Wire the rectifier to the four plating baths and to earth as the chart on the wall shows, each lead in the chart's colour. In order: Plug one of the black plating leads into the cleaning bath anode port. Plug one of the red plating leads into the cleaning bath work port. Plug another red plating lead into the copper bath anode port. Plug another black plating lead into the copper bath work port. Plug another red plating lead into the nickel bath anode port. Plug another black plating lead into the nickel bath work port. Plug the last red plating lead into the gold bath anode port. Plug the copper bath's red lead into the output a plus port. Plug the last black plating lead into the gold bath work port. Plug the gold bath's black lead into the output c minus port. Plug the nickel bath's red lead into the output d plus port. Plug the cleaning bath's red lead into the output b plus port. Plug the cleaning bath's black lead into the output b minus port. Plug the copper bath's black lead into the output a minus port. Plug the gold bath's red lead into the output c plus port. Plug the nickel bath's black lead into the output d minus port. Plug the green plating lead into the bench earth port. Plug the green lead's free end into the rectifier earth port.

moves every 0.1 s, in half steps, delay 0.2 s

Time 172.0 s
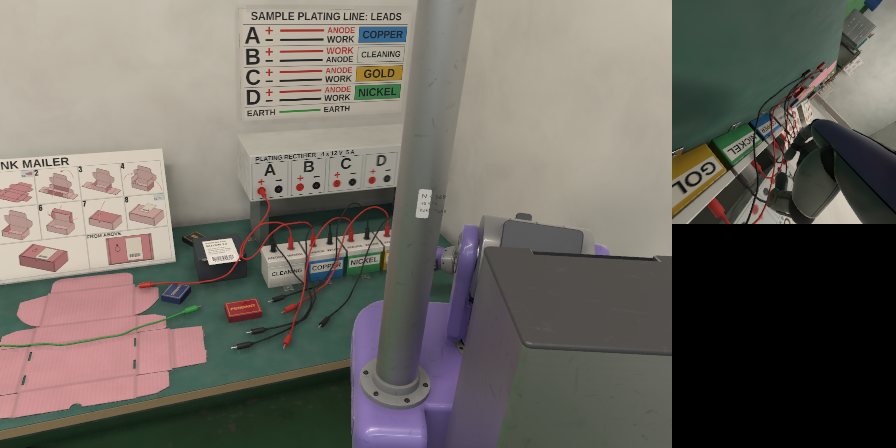C527 R545669558451497587418534454005t517531604i518565605m506536586r492531578l482532570e587644505

R487508490558476456500
R487506490557474459500
R487506490557472459500
R489504489557470459500
R489504489557470459500
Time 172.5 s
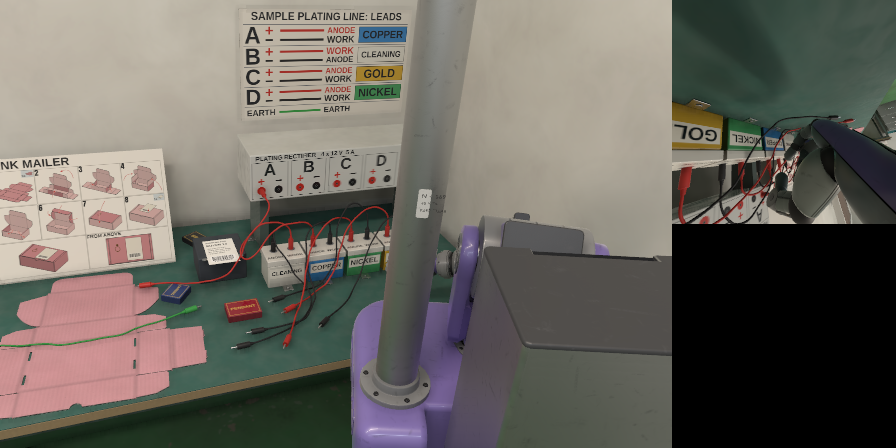C527 R541671555430480569447579470005t517531604i518565605m506536586r492531578l482532570e585643505

R487504490556468461500
R486504491556466461500
R486502492556464463500
R486500491556462463500
R485500489555462464500
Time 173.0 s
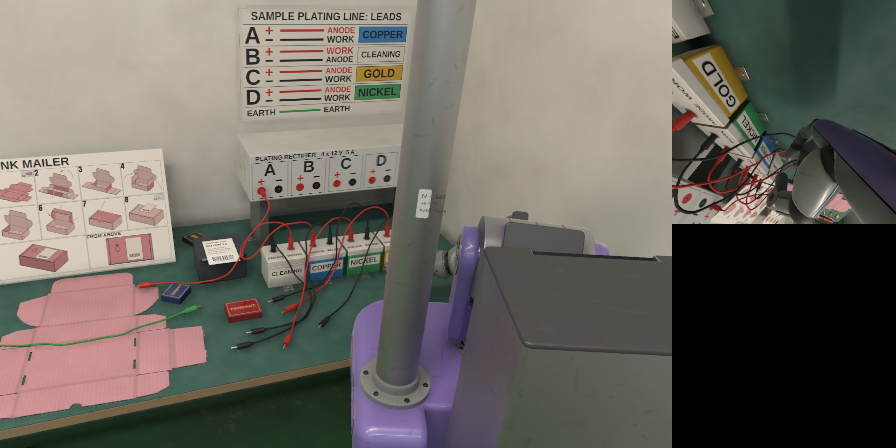C527 R537672551409482537482598504005t517531604i518565605m506536586r492531578l482532570e583641507

R485502489555462464500
R483502489555460466500
R481500490555458466500
R480498488554456468500
R480498486552454469500
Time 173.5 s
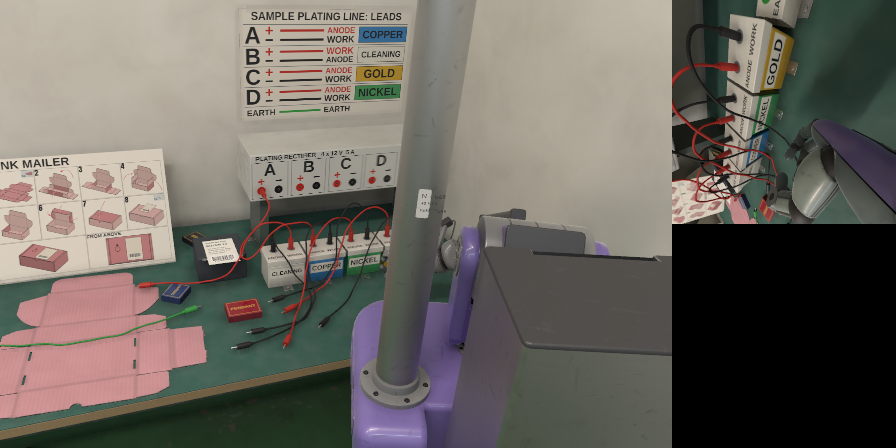C527 R533674548400502500502588547005t517531604i518565605m506536586r492531578l482532570e579638510

R477500485550454470500
R477500485550452470500
R476500483550452470500
R474500482551450471500
R473498480549450472500
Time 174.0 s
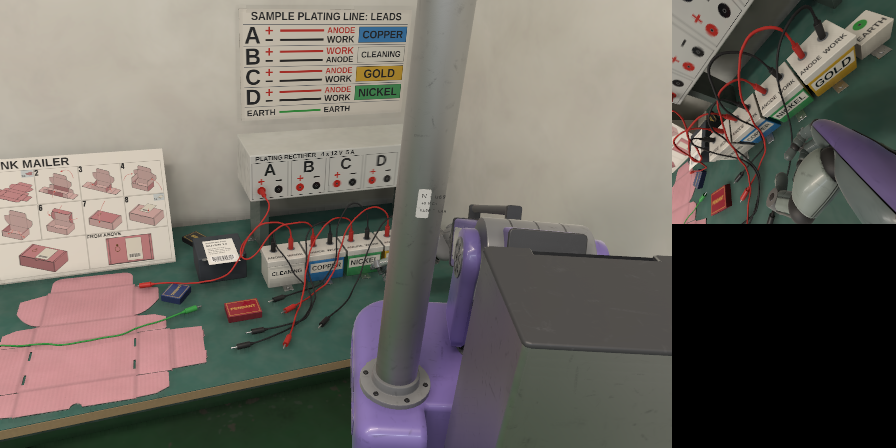C527 R528675544411535470496559581005t517531604i518565605m506536586r492531578l482532570e573633512

R470500479547446473500
R470502477546446474500
R468502478546446476500
R466502474546444476500
R465504471543442477500
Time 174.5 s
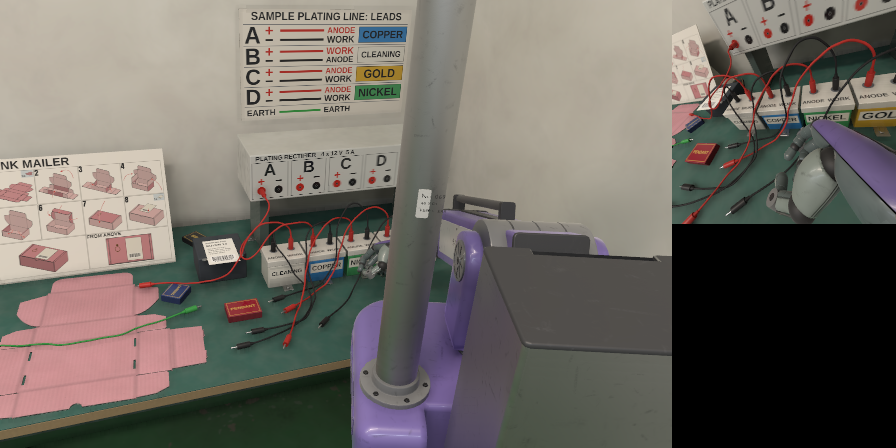C527 R521677538440568458467527590005t517531604i518565605m506536586r492531578l482532570e563628511

R462506468541442478500
R458508465541440480500
R454512460540440480500
R456520459534446482500
R460530464525456488500
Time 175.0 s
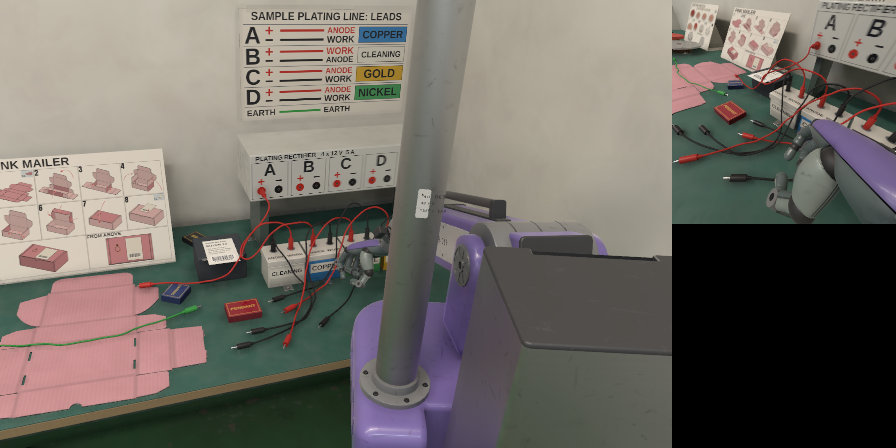C527 R513679531476591467429507570005t517531604i518565605m506536586r492531578l482532570e550624507

R470538473516468492500
R480542482511478496500
R493534492506490498500
R499526496
hold
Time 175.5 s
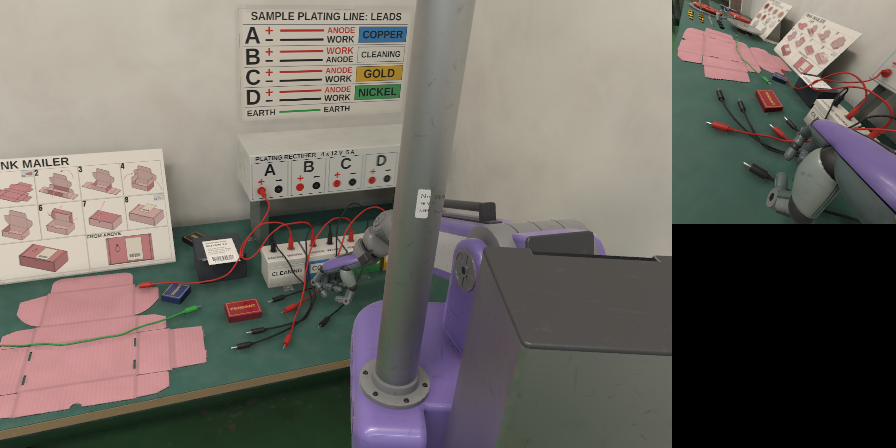C527 R506688525493597479412503547005t517531604i518565605m506536586r492531578l482532570e542630504

R502502499
hold
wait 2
R500504496
R498510490500502500500
R494518485500504500500
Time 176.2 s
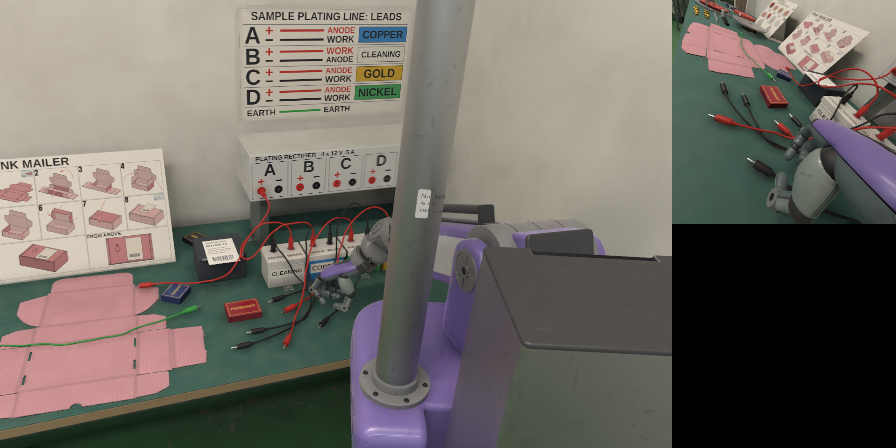C527 R506691525493597479411503546005t517531604i518565605m506536586r492531578l482532570e542631504

R493524481500504500500
R493524483500504500500
R495520487
R500518494
R501514497
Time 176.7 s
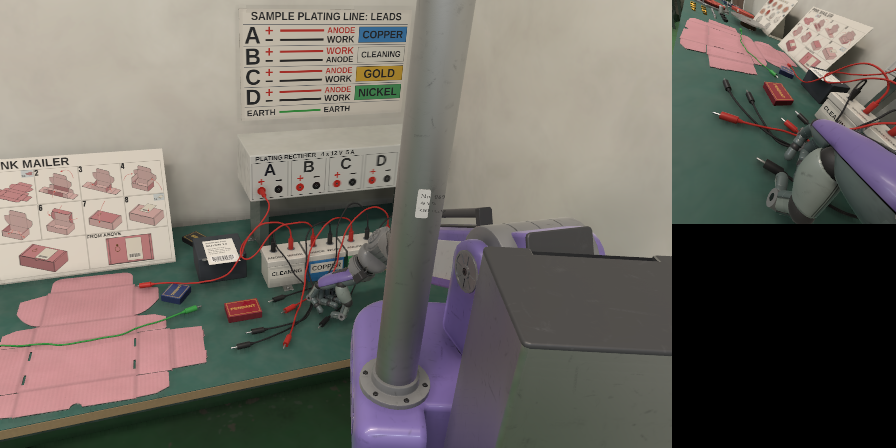C527 R504696521492597479413504549005t517531604i518565605m506536586r492531578l482532570e541635500

R502512499
hold
R502504499
hold
hold
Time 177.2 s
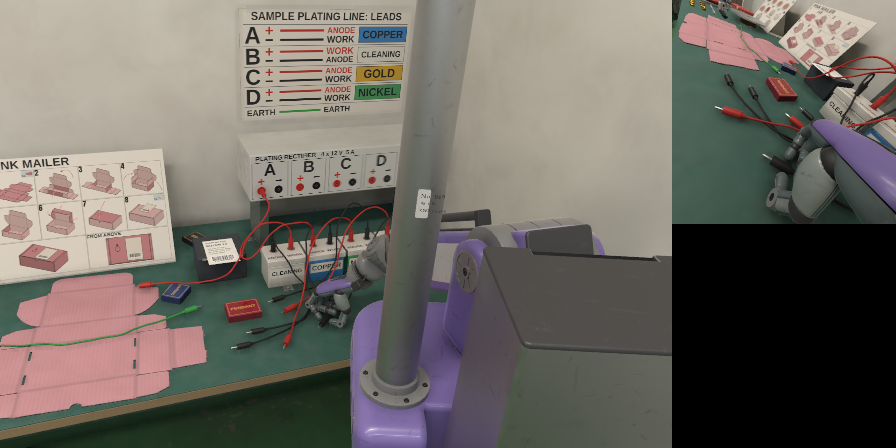C527 R504699521492597479413504549005t517531604i518565604m506536586r492531578l482532570e540638500

hold
R502500499t500503500i500497500
Rt500505500i500496500
hold
Ri500496500
Ri500496500
Rt500499500i500498500
Rt501504497i501494497m500500499r500500498l501500499
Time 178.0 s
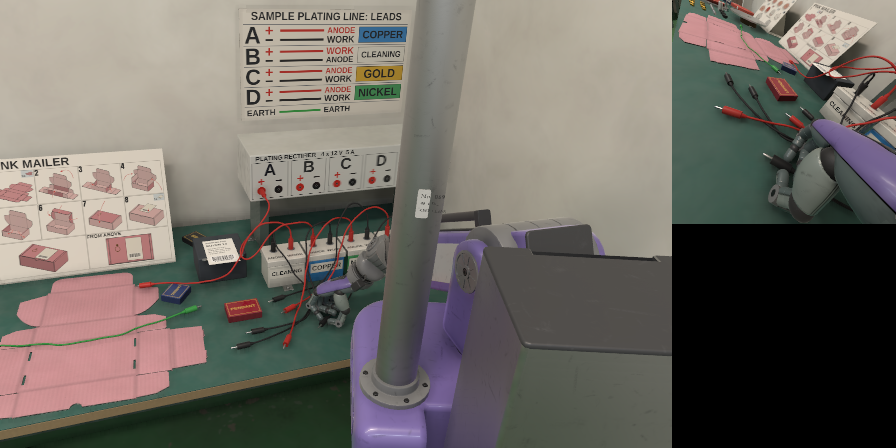C527 R504699521492597479413504549000t517535604i518561604m506536586r492531578l482532570e540638500

Rt502512492i503488492m501498496r500499496l501499496
Rt503518488i504484488l502499496
Rt502515491i502486490m500498496r500499496l502499496
Rt501513494i499489494m500498496r500499496l502500496
Rt501508496i501493497m500498496r500499496l501499496
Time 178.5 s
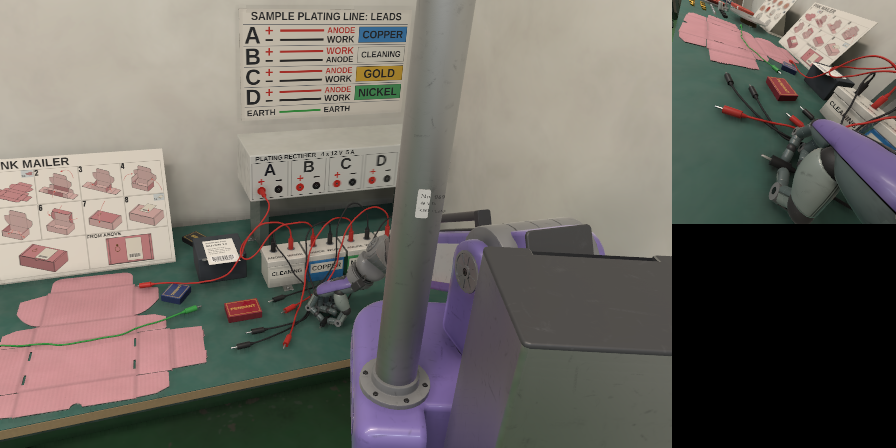C527 R504699521492597479413504549000t518536603i521557602m507534583r492530575l483531567e540638500

R502494499i500493497m500499496r500499496l501499496
R502490499t501509495m500499496r500499496l501499496
R501476502498502501500i500492495m500499496r500499496
R502456506m500499496r500499496l500500498
R507438512495508498500m500499496r500499496
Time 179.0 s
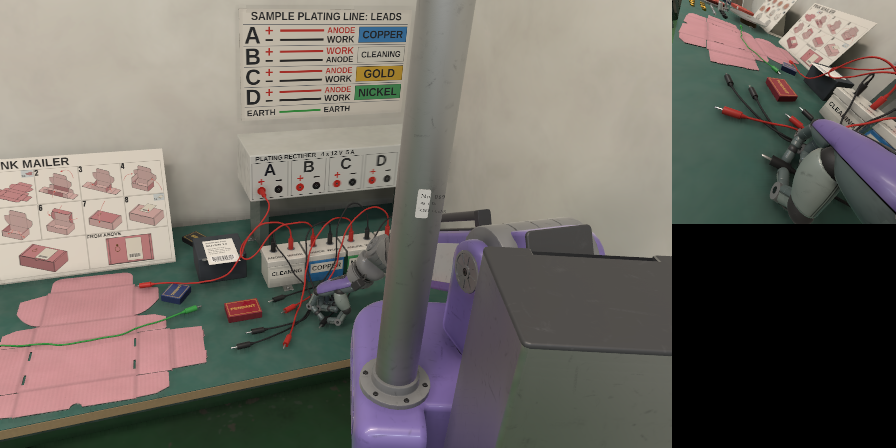C527 R504698521492597479413504549000t518537604i519558604m507532577r492529570l484530560e540636500

R514428518490518495500
R524430523481532490500t502508495m500500498r500500497l500501499
R534438526475544486500t502510494i501490494m500501498
R541448529472556483500t502512492i502488492r500500497l500501499
R545454532474562482500t502514490i503487491m500501498r500501498
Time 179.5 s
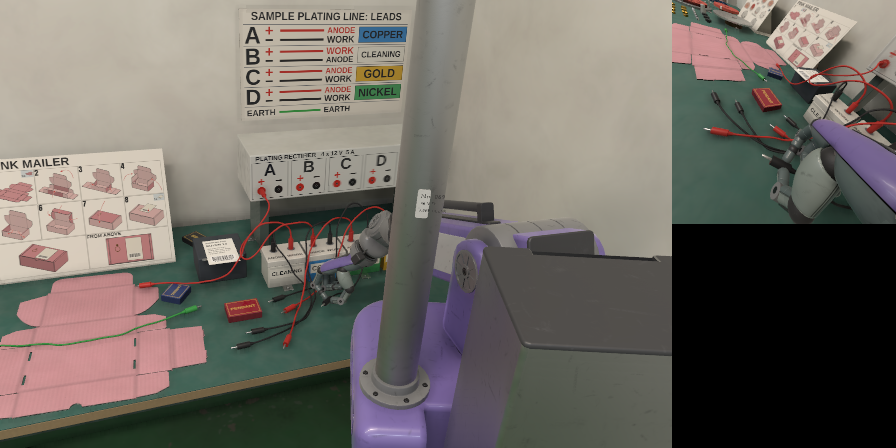C527 R507683525493595471422513561000t518537604i519558604m507531572r492528566l483530558e542622503

R547458538475568480500t502516489i503485490r500501498
R545460543479570480500t503518488i504484489
R541460551484570481500i504483488r499500498
R538460558488572481500t502519487
R532462567491572482500t502519487
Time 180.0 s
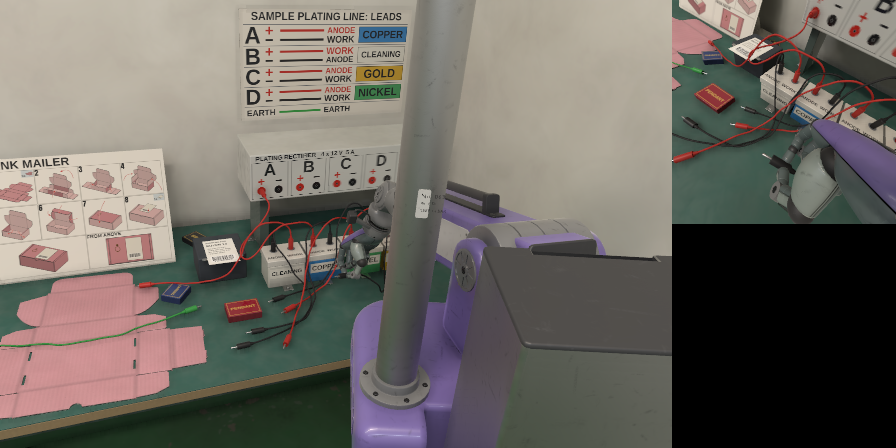C527 R517672533486589457467537587000t518537604i519557603m507532570r492529564l483531557e543611508

R529462575495574483500
R526462582500574483500
R523462587504574483500
R519462593509574484500
R516462601513574484500
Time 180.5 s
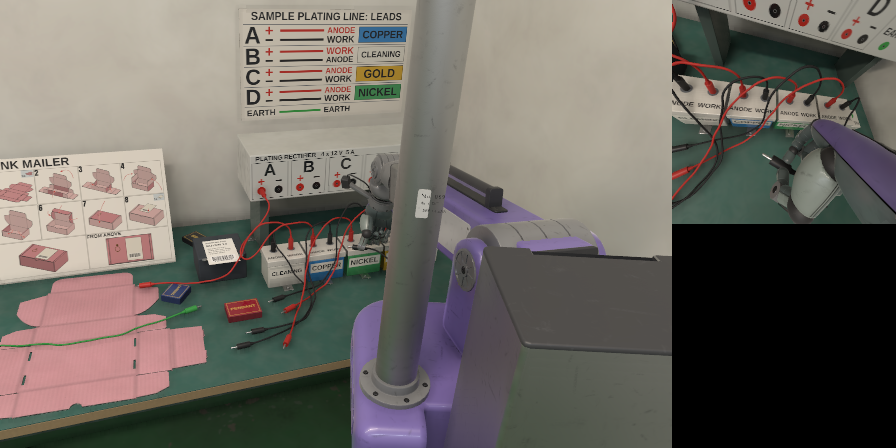C527 R524663551474590465528542586000t518537604i519557603m507532570r492529564l483531556e539602521

R510462608518574486500
R508464613521572488500
R504466610522566489500
R502470600522558489500
R500476582520546490500
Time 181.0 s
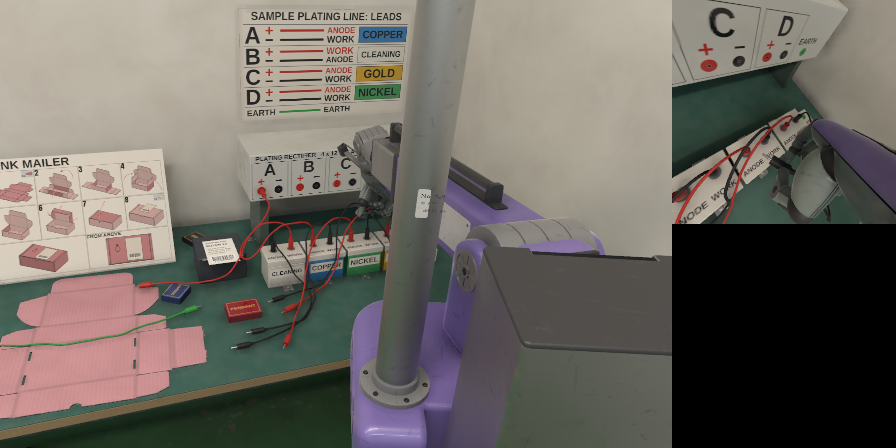C527 R526654577471595494578528557000t518537604i519557603m507532570r492529564l483531556e528597540

R501484558515532494500t503519486i504484489
R500490534509520496500
hold
hold
hold
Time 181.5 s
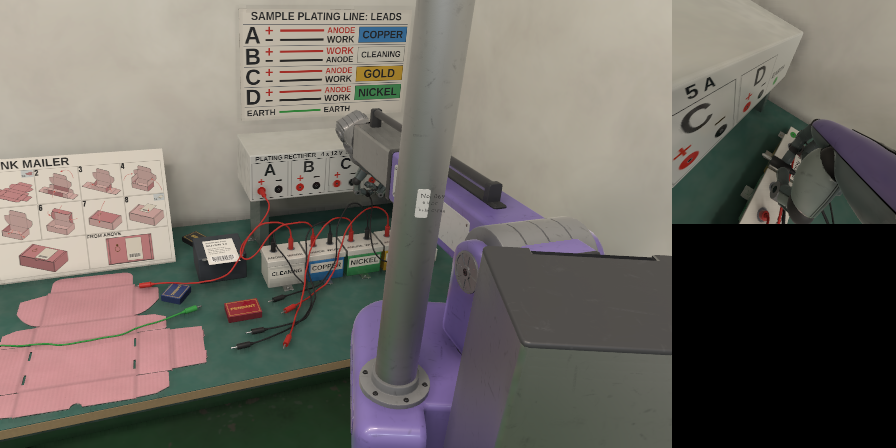C527 R527650594477596513593518533000t518537604i519557603m507532570r492529564l483531556e522596551

hold
hold
R501498502
R496502512501498502500
R491506527501496502500
R486512546500494500500
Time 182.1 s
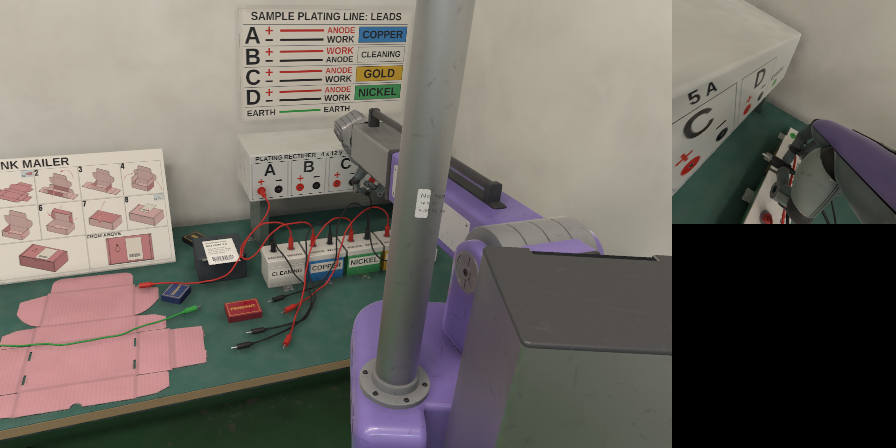C527 R526650594477596514593517533000t518537604i519557603m507532570r492529564l483531556e521596551

R481514557500494500500
R484510551
R487504537503498501500
R492498524
R494498517
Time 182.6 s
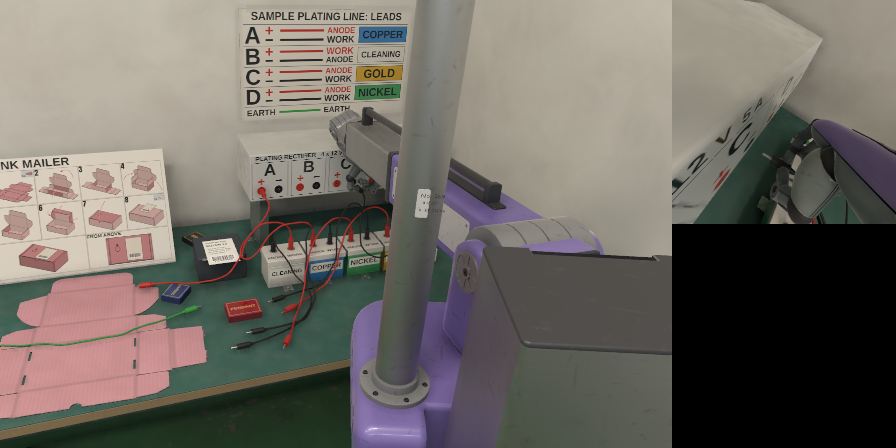C527 R522653605476596513591518536000t518537604i519557603m507532570r492529564l483531556e518599562

R496498512
R498498507
hold
R501496502
hold
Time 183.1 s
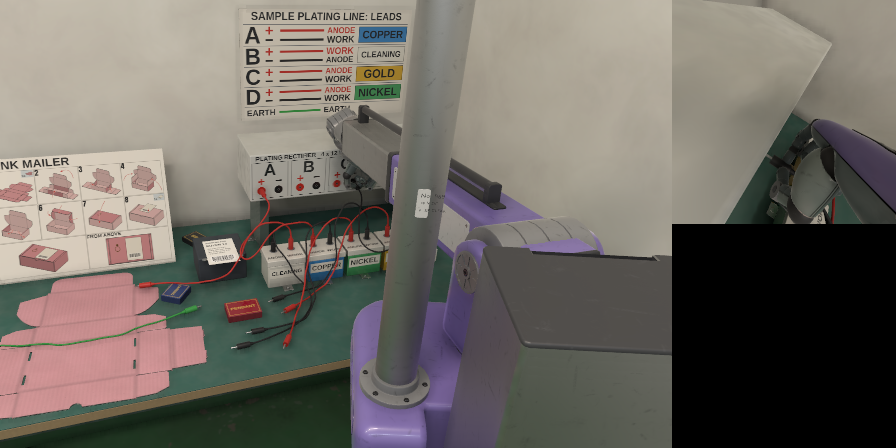C527 R521653609476596513591518537000t518537604i519557603m507532570r492529564l483531556e517599565

hold
Rt502519485i503485490
R500498500t503520484i504484489
R500498504500502500500t503521483i504483488
R497498508497506499500
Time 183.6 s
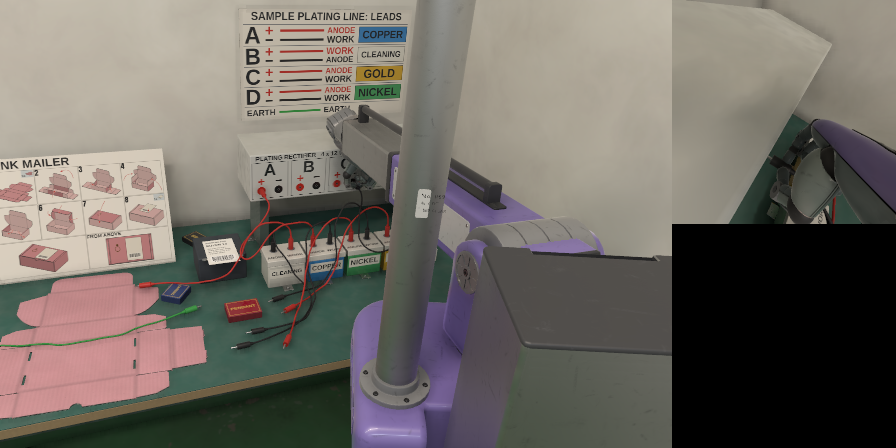C527 R521653609476596514591517537000t518537604i519557603m507532570r492529564l483531556e517599565

R495498510497508499500
R496498512497510499500
R496498512500510500500
R495498515500508500500
R494500517497508499500
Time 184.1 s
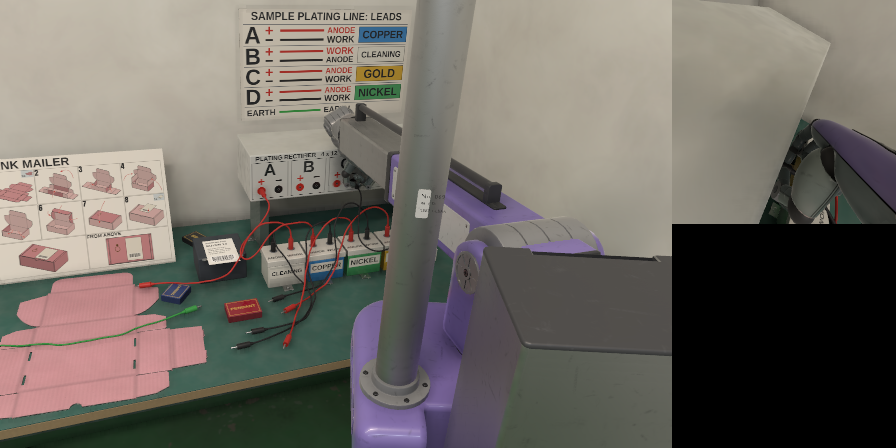C527 R520653611478596514593517531000t517538604i519557603m507532570r492529564l483531556e515599569

R494500517497508499500
R496500512
Rt505519485i504481485
hold
hold
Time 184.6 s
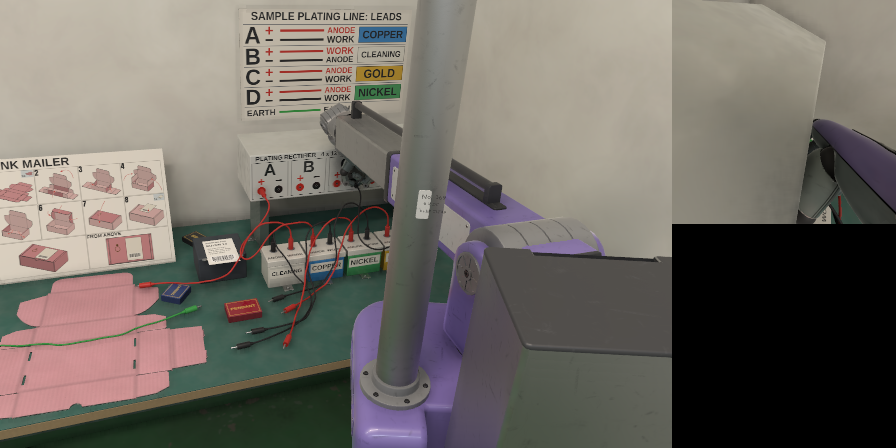C527 R520653612479597514595517525000t515538604i519557603m507532570r492529564l483531556e513599571

R498500507t504515491i503486491r500500499
R500500506t501505498i500496498r500500499
R501500504t500499500i500501500r499500500
R500500500r499500500
R501500497t501499499i500501500r500500499
R503498497t501499499r500500499
Rt501496501i499502501
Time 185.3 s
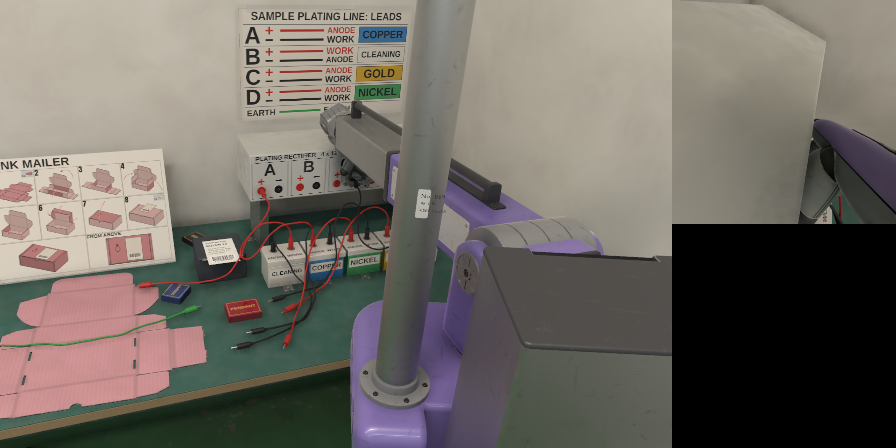C527 R519653613479597514595517525000t514536605i519559603m507532570r491528564l482531557e513599571

R505494496t501493500i499506502m500500503r500500503l500500502
R506486493t503493500i499507502m500502511r500501506l500499506
R509478490t502497499i499504501m500502508l500500506
R511468483498498501500t502501500i500501500m500501505r499502509l500501509
R511458472499492503500t501502500m500501506l500502506
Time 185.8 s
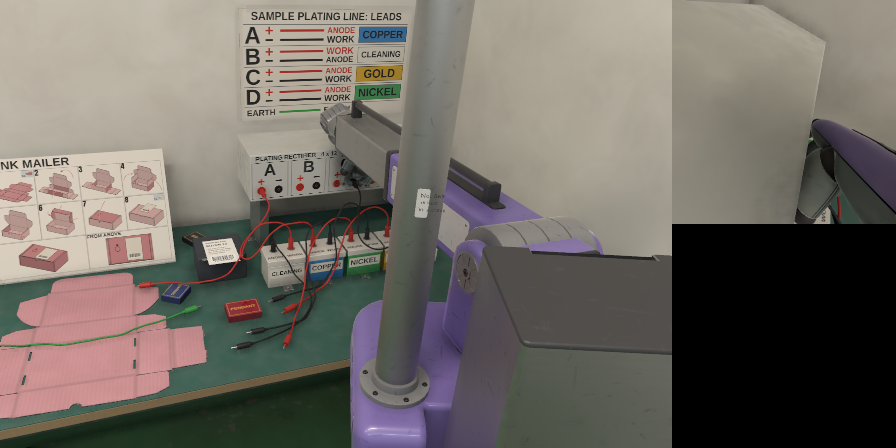C527 R520651612479597514595517526005t516529604i518565605m507533576r492529568l482530560e514597570

R505450457495482504500m500501506r500502506l500501503
R499448442494470507500i500499500r500501503l500501502
R488450432490454508500m500501503l500501504
R480456422489440511500m500501503
R474464416487432511500
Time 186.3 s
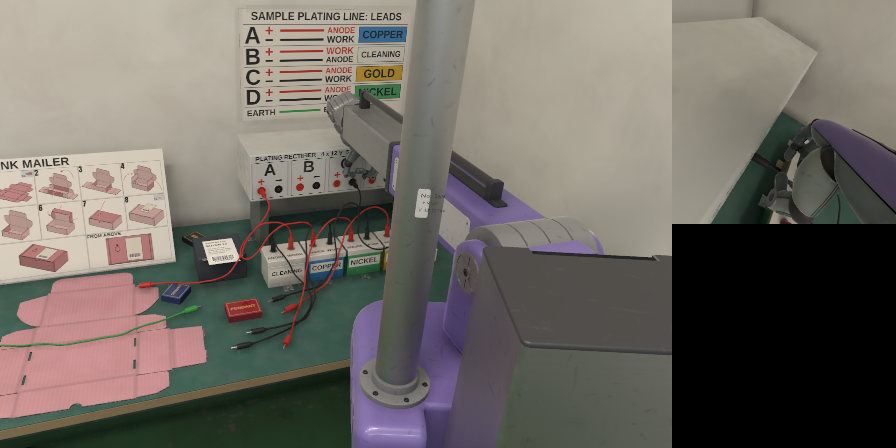C527 R520641603474596507590521538005t517531604i518565605m507535584r491531577l482532567e519587559

R470472413489428511500m499501502
R468480412493426509500
R467488410495426510500
R468496412497426510500m500501500
R465504411499426509500
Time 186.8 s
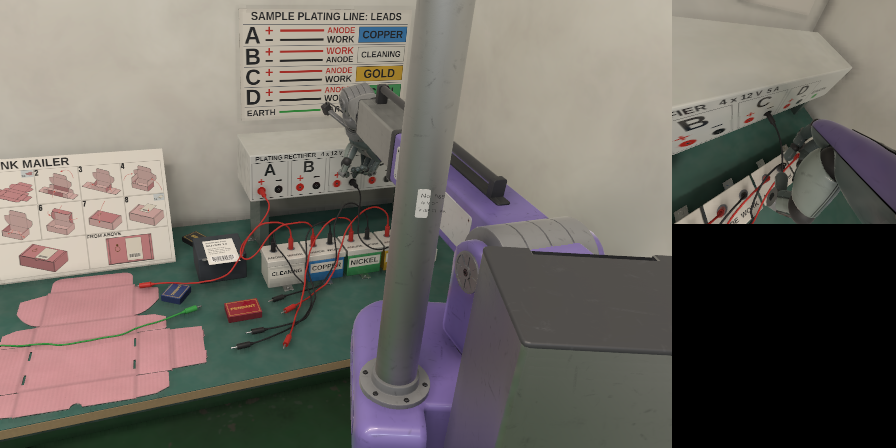C527 R513634581470594483553531579005t517531604i518565605m506536587r491531578l482533570e525580540

R465512411501426508500
R465520411503426507500
R466530408505426509500
R464538407506426510500
R464546407506428510500
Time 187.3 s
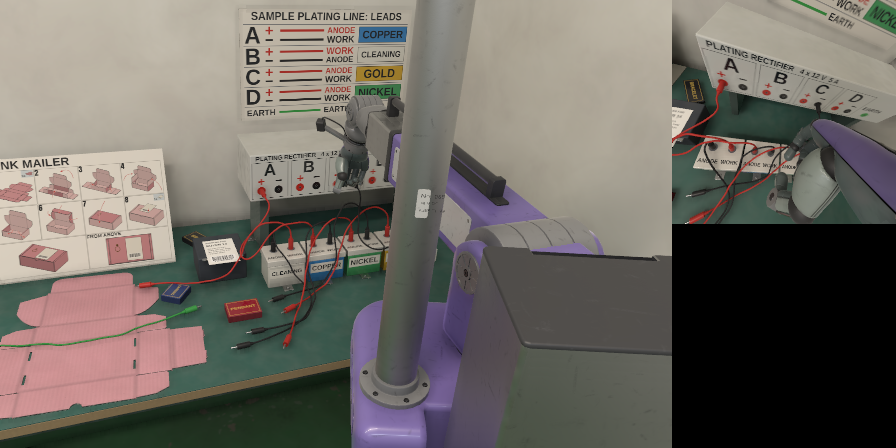C527 R505637559481593468495531595005t517531604i518565605m506536587r491531578l482533570e528584523

R463554405508426510500
R464564402511426511500
R463572401511428511500
R464582402510432513500
R465588404510434513500
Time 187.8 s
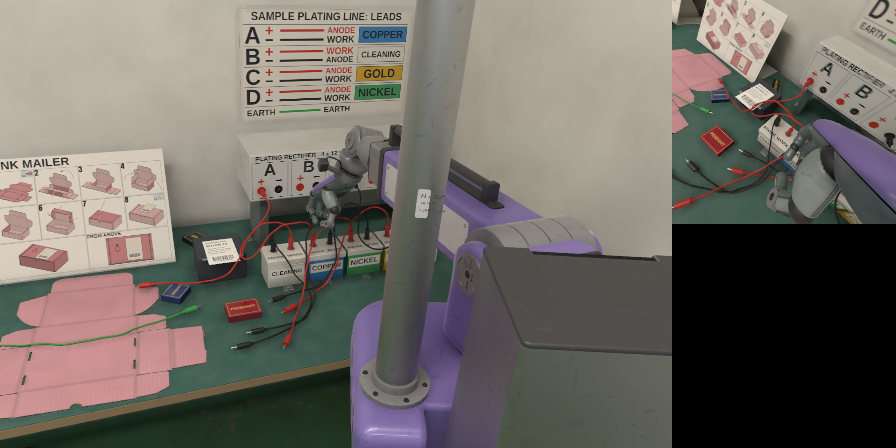C527 R496650536494595468438522575005t517531604i518565605m506536587r491531578l482533570e528597509

R466596408510436515500
R468598412510442513500
R473598425507452512500
R480594439504462511500
R488582458503474507500
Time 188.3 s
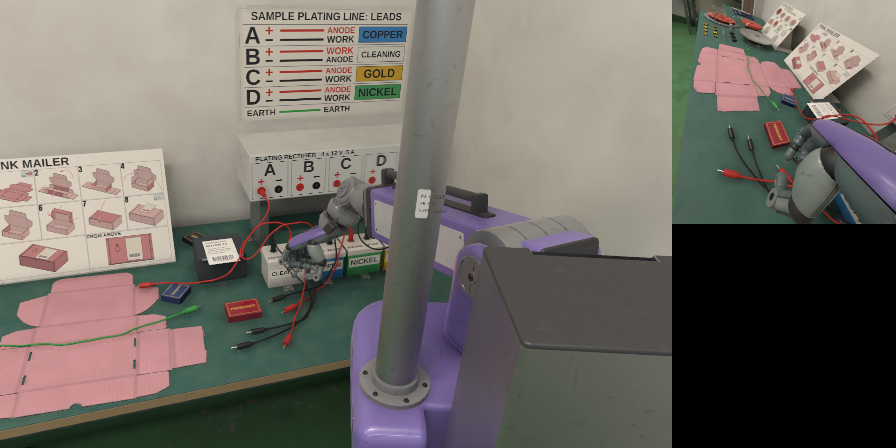C527 R488672514500597476407509535005t517531604i518565605m506536587r491531578l482533570e526617498

R492566475501486504500
R497548486501494502500
R500530496
R502514499
hold
